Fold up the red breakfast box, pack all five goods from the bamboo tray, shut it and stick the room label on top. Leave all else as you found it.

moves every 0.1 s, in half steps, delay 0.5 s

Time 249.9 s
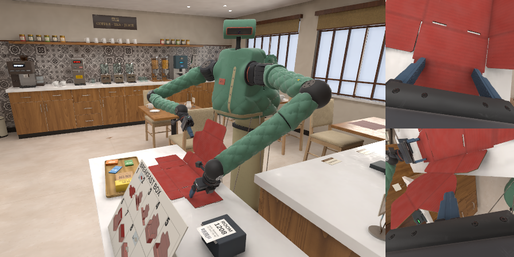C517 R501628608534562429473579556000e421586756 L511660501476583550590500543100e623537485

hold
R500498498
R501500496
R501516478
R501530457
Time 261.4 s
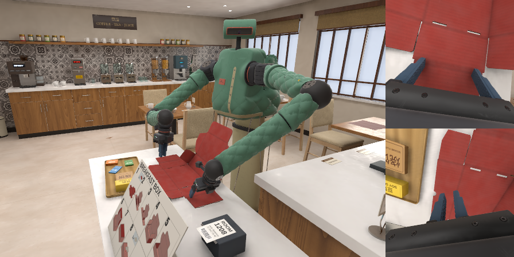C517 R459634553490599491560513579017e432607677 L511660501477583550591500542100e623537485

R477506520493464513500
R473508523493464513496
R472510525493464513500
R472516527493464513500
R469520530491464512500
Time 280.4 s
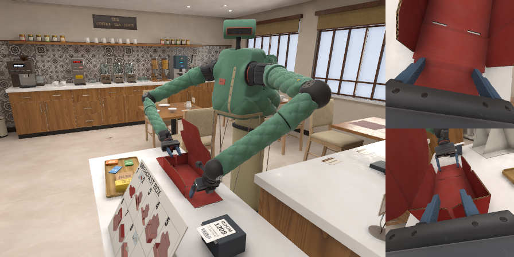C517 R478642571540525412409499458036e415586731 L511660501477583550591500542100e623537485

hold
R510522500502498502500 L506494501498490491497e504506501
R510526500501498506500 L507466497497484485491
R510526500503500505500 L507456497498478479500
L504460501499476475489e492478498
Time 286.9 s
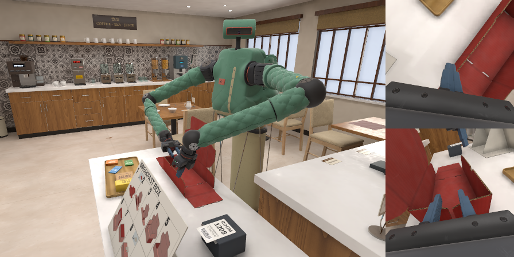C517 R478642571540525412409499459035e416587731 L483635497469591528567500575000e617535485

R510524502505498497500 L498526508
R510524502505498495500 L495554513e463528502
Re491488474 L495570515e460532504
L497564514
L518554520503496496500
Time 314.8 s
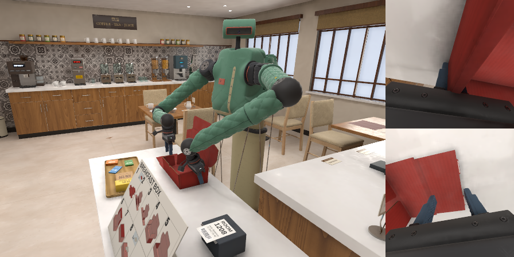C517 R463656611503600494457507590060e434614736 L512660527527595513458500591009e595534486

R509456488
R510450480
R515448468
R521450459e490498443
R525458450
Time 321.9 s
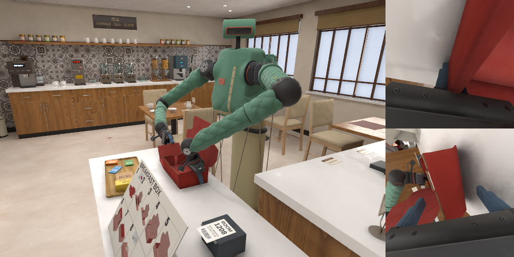C517 R469644599539541417482591537110e438602769 L512660527528595513458500591009e595534486

R523452460
R526458454
R527470449
R530480447502500500476
R522500464511500504500
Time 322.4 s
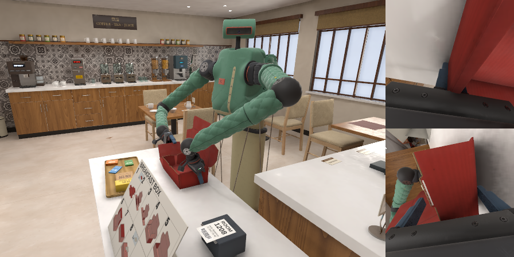C517 R474640588541529414488596527110e440610761 L512660527528595513458500591009e595534486

R511516486521500508471
R507518495529498508500
R505514497535498509495
R505510495539498510500
R507506495539498510494
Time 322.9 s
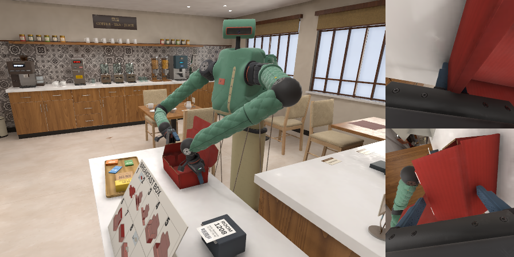C517 R480633576541532414487595529110e437613749 L512660527528595513458500591009e595534486

R509508498539498508500e472482429
R510508500540498506493e470478428
R511510504540496502500
R513510507541494500493
R516510512541492500500
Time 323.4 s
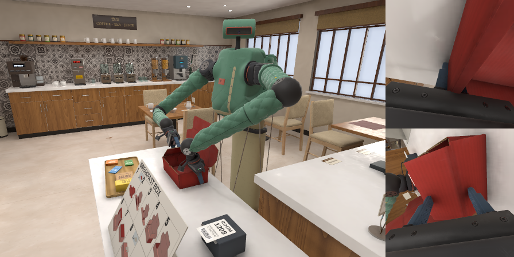C517 R481637574538558428479581554070e435613738 L512660527528595513458500591009e595534486

R520510512538492502493
R521510517540492502500
R523512515540490502494
R521516515538488502500
R518520510538488502495
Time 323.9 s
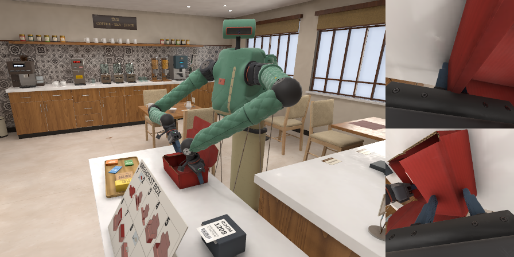C517 R483640575538580454474557578056e428609722 L512660527528595513458500591009e595534486

R512524509538488506500
R508532510534488511490
R501536513528490512490
R498542512519492508490
R492542517509496504500
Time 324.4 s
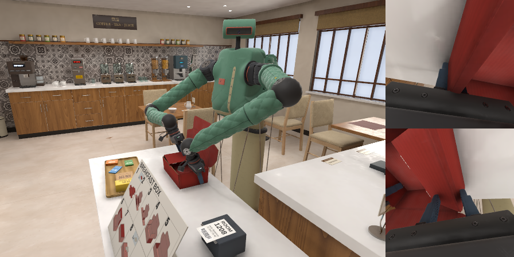C517 R488644578539591487466527590039e425605705 L512660527528595513458500591009e595534486

R495546515502498500497
R495532513
hold
R499500506
hold
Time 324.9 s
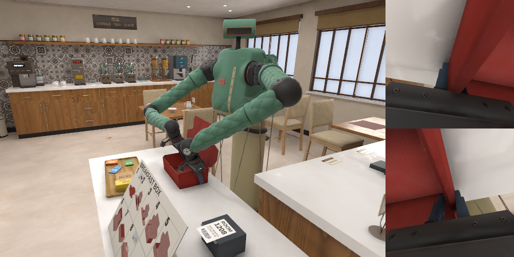C517 R489651580531594514458501591021e425602690 L512660527528595513458500591009e595534486

hold
hold
hold
R499498504500500500495
hold
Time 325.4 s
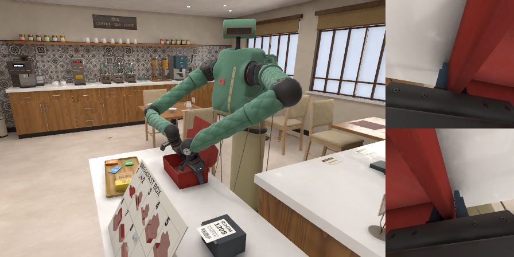C517 R488657581531594514457501590019e426604692 L512660527528595513458500591009e595534486

hold
R499498504500500500495
hold
R499498506500500500497
hold
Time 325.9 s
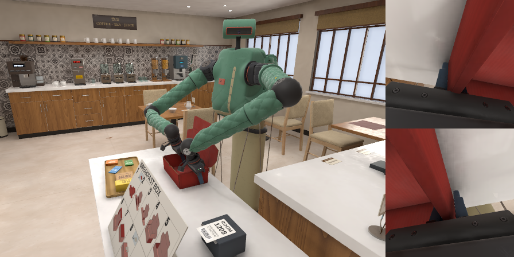C517 R488657581531594514457501590015e426604692 L512660527528595513458500591009e595534486

R499498504500500500497
hold
hold
hold
R502504502
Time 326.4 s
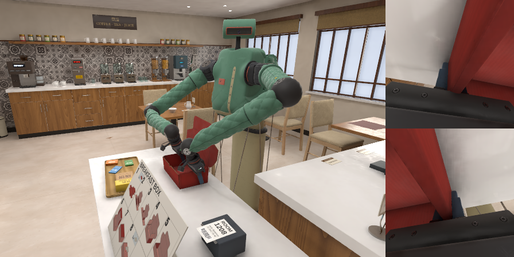C517 R488657582531594514457500591010e426604692 L512660527528595513458500591009e595534486

R502514502
R504524501
R504532501498502500500
R504538501
R504540501
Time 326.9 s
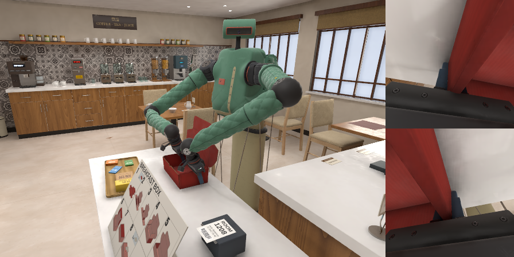C517 R488657582531594515458500591009e426604692 L512660527528595513458500591009e595534486

R506544501
R505548503
R507546504501500496505
R509542504
R509526504
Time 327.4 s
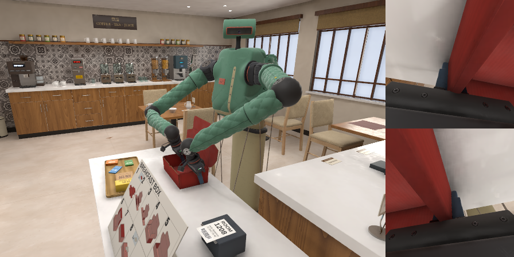C517 R488659582530594514458500591009e427604691 L512660527528595513458500591009e595534486

R511510504
R511506504
hold
hold
R509504504502500490515 L505506503504500493504
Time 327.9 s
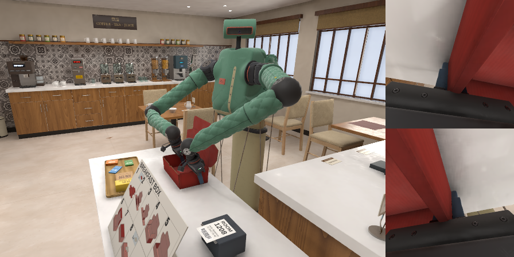C517 R488660581527595513458500591010e427604691 L512660527528595513458500591009e594534486

R509502504502500490517 L505504503504500493517
R509502504 L505502503
R505498503 L504498503
R498480500 L494478499
R487456495 L485452495501498496500
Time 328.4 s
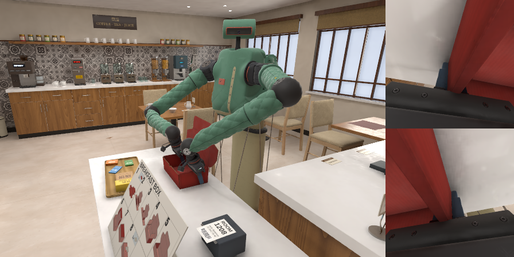C517 R488660581527595513458499591010e427604691 L512660527528595513458500591009e595534486

R475426491 L473420490
R470408489 L472402488
R464400486e489478485 L475392484500498500500e496454501
R457410481500502502511e479454475 L486400481500492500506e508456500
R439440469499502506500 L512416470498480500500
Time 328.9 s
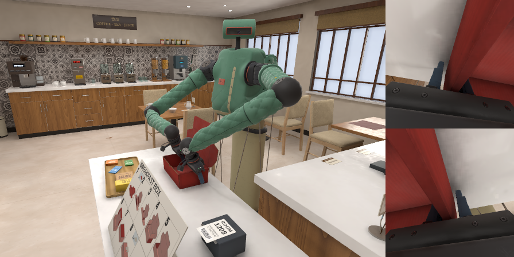C517 R488657581531594514458500591027e426604692 L511657526530594514458499591026e595534486

R417470456496502511523 L539438461498468502510
R410496452496502511500 L547450463497462504500
R404500449493504513511 L543450468497460504504
R404508451493504513500 L538452477497462504500
R404512453493504515511 L534454485497462504503e556486504
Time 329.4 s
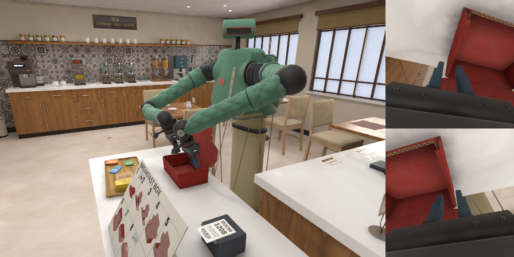C517 R478634576530594513459500591036e421595689 L506632521529594516454500589026e598522485

R402516451493504515500 L531454490497462504500e552488505
R406518452493504515512 L528458492498462502500
R404520451493504515500 L528462494498462502500
R410520452493502515510 L525464497497462504506
R408522450495502515500 L524464501497462504500
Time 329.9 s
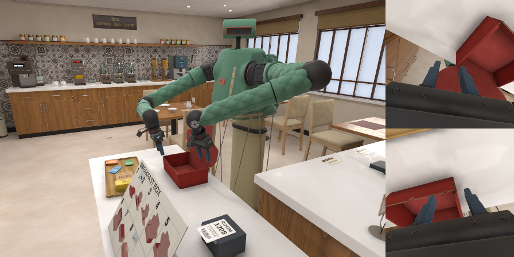C517 R454634563521597509461500592070e418586683 L517619512520596522427500568043e620517485

R406520450495504513511 L522468503497462504500
R406518450493504513500 L522470505497462504500
R414518453494502511500 L519470506497462504504
R445512472496502509500 L518472510497462504500e533498509
R481502492 L518476510497462504500e531498509
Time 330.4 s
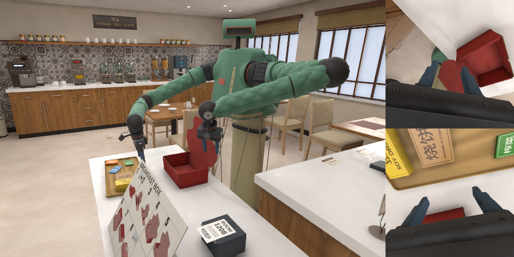C517 R429640550509600503464500593094e418581676 L524609510509597524408498539049e637515487

R497498504498500502500 L518476512497462504500e533502509
L518478512497462504507e531504509
L518480512497462504500
L518482514497462504500
L516486514497462504500
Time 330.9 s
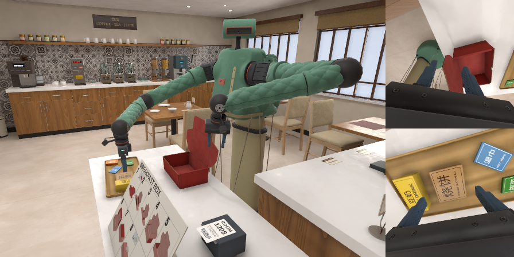C517 R410644539500600500466500594104e420578666 L529602511497597523400496505053e652515490

L515484515499464504500
L510488510500478502500
R502496502
hold
hold
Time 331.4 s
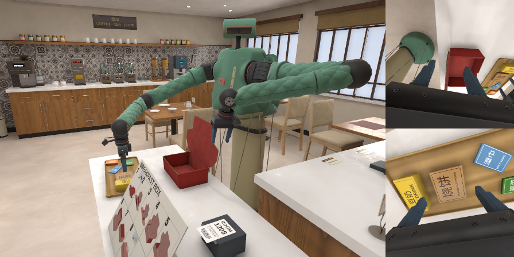C517 R410644539500600500466500594104e420578666 L533598513487598518405492471060e663517494

hold
hold
R501496504 L501496506
R499496506
hold
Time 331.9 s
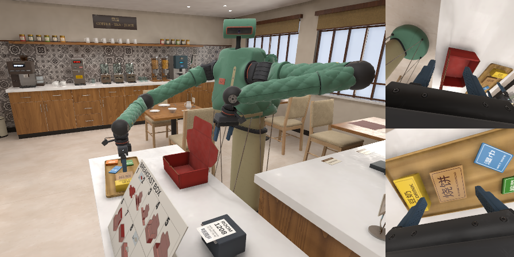C517 R410644539500600500466501594104e420578666 L535596514483597515410491458060e668518496

hold
hold
R502528500 L501496504
R502556500
R502560502502500500500
R500546502
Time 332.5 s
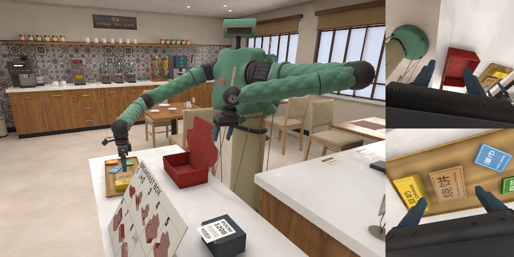C517 R409644539500600500466501594104e420578666 L535596515483597515410491458060e668518496

R502536502
R501530504
R501516504
hold
hold
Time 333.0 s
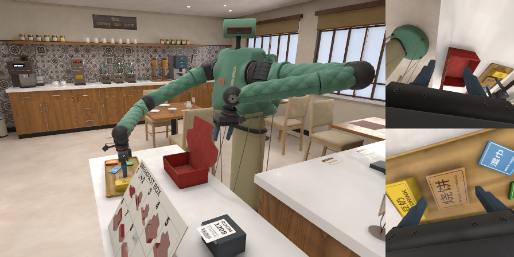C517 R409653539500600500466500594104e422582665 L535596515483597515410491458060e668518496

R500496502500500502495
hold
hold
R502498502498500500495
hold
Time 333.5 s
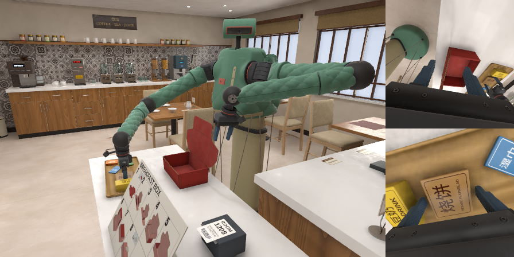C517 R410660539500600500466500594104e424584664 L535596515483597515410491458060e668518496

R501498504500500498495
hold
R502496502500500500497
R500496502
R500496502500500500495
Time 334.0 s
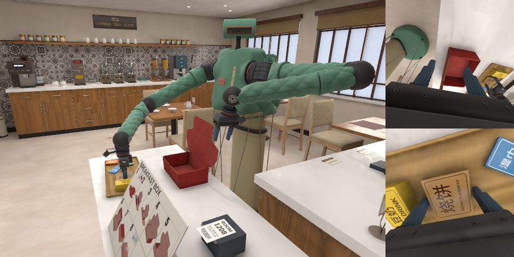C517 R410660538499600500466500594094e424584664 L535596515483597515410491458060e668518496

hold
R501496504500500500495
hold
R502496502500500500495
R502496502500500500504
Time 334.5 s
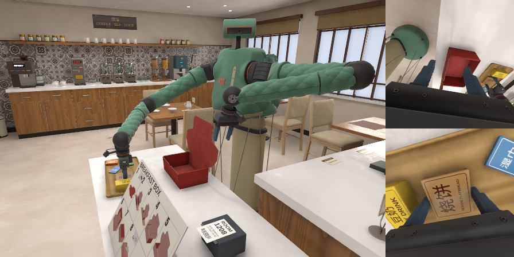C517 R410660538500600500466500594086e424584664 L535596515483597515410491458060e668518496

R500486502
R500464502
R500446502
R501440504
R501454504
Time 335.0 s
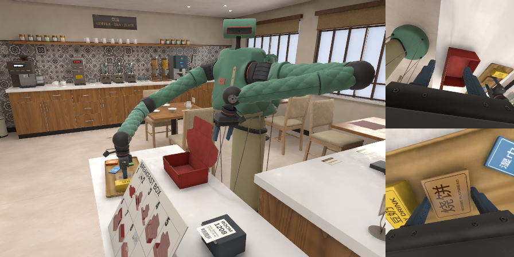C517 R410660539500600500466500594084e424584664 L535596515483597515410491458060e668518496

R502476502
hold
hold
hold
R543478501
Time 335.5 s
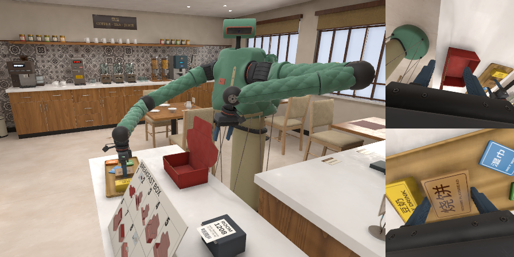C517 R409651539500600500466499594083e421581665 L535596515483597515410491458060e668518496

R584460499498498500500
R605452498
R608456500500498500500
R608464502500496500500
R606468502
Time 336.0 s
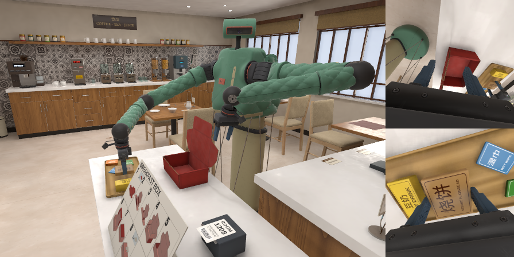C517 R410649538500600501466499594083e421579665 L535596515483597515410491458060e668518496

R607472504500496498500
R611476507
R612482509500496500500
R614484510500496500500
R612488509500496500500
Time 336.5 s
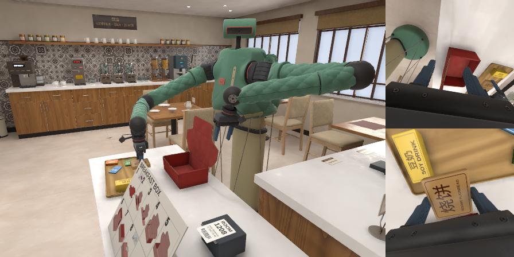C517 R435639538499600500464500593083e421580665 L535596515483597515410491458060e668518496

R612492511500496498500
R610494511500496498500
R610498511
R596514508500498500500
R578534506500498500500
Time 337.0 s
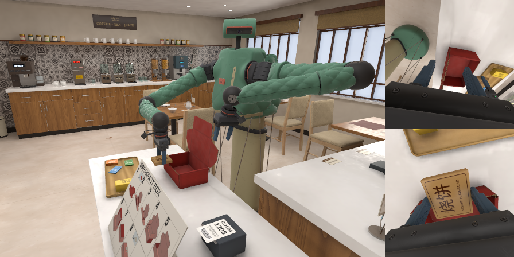C517 R463634539499600499461500592083e425582660 L535596515483597515409491458060e668518496

R548560506
R516578503
R499588504
R497584504
R501564504
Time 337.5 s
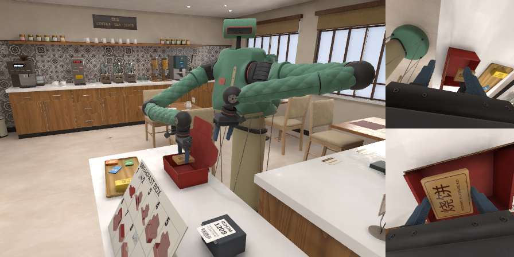C517 R491634540500600500459500591083e431588652 L535596515483597515410491458060e668518496

R502540502498500502514
R502518502498500500511
R500504502500500500500
hold
hold
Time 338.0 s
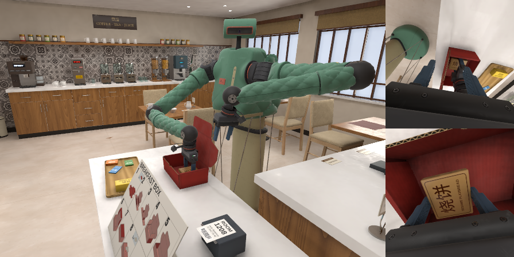C517 R497655541500600500458500591083e437597653 L535596515483597515409491458060e667518496

hold
R501488504
R501450504
R500410502
R496384499
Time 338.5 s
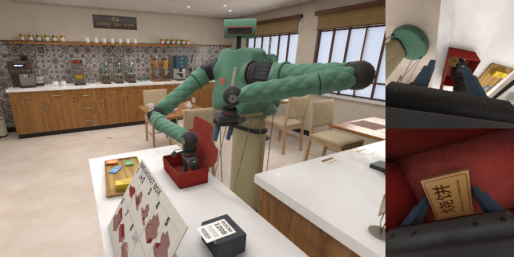C517 R497660541500600500458500591094e438599653 L535596515483597515410491458060e668518496

R486392499500500500496
R453418492500502500500
R416450482500504500500
R395476476500504500500
R392488469500504500494
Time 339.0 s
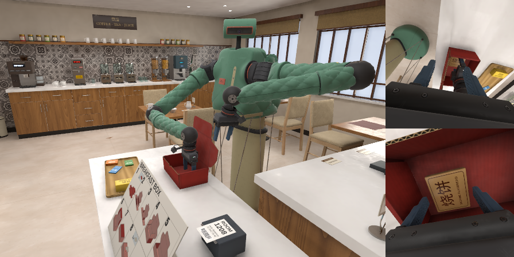C517 R497651541500600499458500591094e436596652 L535596515483597515410491458060e668518496

R392496467500504500500
R395498466500504500500
R395500466500504500500
R395504464500504500495
R393506463498504502500
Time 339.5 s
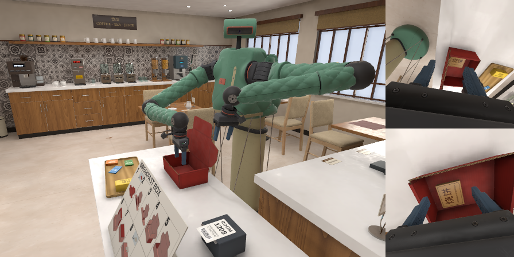C517 R482634537500600499460500592090e430585653 L535596515483597515410491458060e667518496

R391508463
R395510466498502502500
R395512466500502502495
R394512467500502502500
R404510472
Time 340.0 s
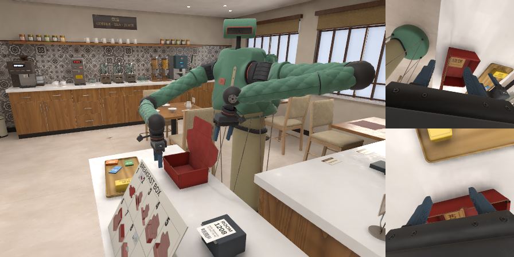C517 R454634527501600500463500593079e428580652 L535596515483597515410491458060e668518496

R440504483498502502500
hold
R497496504
hold
R502504502500500500500
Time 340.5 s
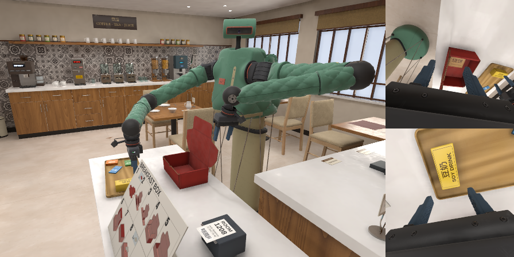C517 R426638517500600500465500594074e429574645 L535596515483597515410491458060e668518496

R502534500
R502566500
R504568503
R503554505
R501538504
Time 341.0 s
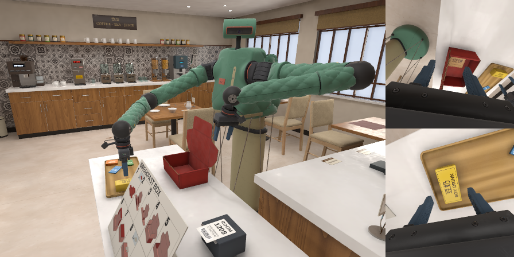C517 R418639515500600499466500594074e430573643 L535596515483597515410491458060e668518496

R501536504
R501520504500500500500
hold
hold
R500494502500500500495
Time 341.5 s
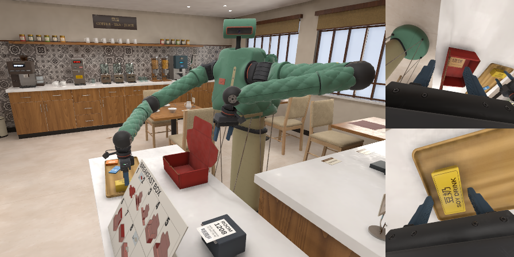C517 R418652515500600500466500594074e434578641 L535596515483597515410491458060e668518496

hold
R502496502500500500495
hold
R502496502500500500495
hold
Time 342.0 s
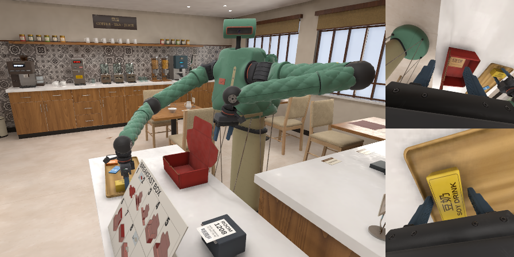C517 R418658515500600500466500594074e435580640 L535596515483597515410491458060e668518496

R501496504498500500495
R501496504498500500495
hold
R500496502
R500498502500500500495
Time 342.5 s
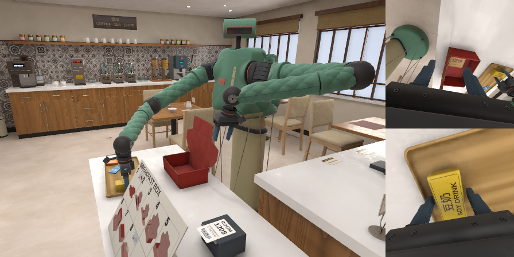C517 R418657515500600500466500594069e436580640 L535596515483597515410491458060e668518496

hold
R501496504500500500495
hold
R501494504500500502495
hold
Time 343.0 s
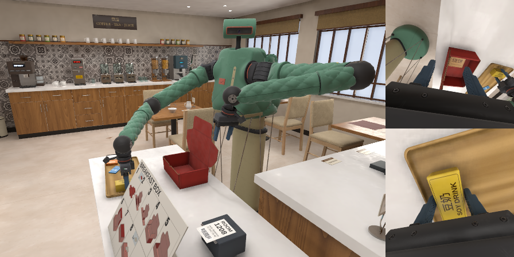C517 R418658515500600500466500594054e435580640 L535596515483597515410491458060e668518496

R502496502500500500495
R500496502500500500504
R500492502
R502474502
R501454504e505492485
